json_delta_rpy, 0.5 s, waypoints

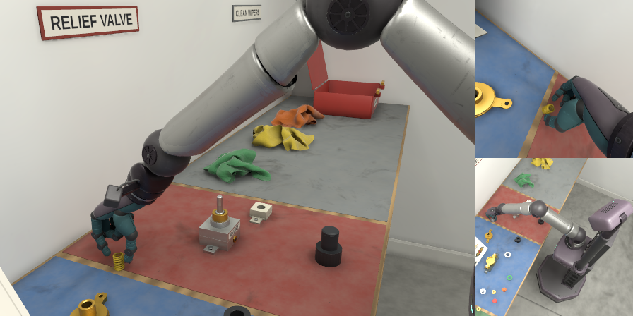R 715 132 33, 0 0 -100, 99 10 0, 20, tips 15 23 124, 15 72 125, 7 44 74, -10 41 65, -22 39 60. Camera 201 579 461, 47 -81 -35, -86 -50 0

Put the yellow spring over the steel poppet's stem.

{"arm": {"position": {"x": -0.1, "y": -0.2, "z": -7.2}, "rotation": {"roll": 0.0, "pitch": -0.1, "yaw": 0.0}, "grip": 0.15, "thumb": {"thumb_x": 0.0, "thumb_y": 5.0, "thumb_z": 0.0}, "index": {"index_x": 0.0, "index_y": -5.0, "index_z": 0.0}, "middle": {"middle_x": 0.0, "middle_y": 0.0, "middle_z": 0.1}, "ring": {"ring_x": 0.0, "ring_y": 0.1, "ring_z": -0.5}, "little": {"little_x": 0.2, "little_y": 0.0, "little_z": 0.0}}}
